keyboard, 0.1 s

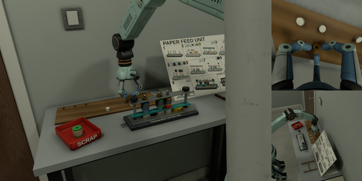R -58 325 832, 0 100 0, -100 0 -8, 31, tips 0 -23 133, 20 12 133, -20 12 133. Base. Camera 357, -2 34 94, 100 7 0

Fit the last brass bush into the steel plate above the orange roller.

> f5 x1
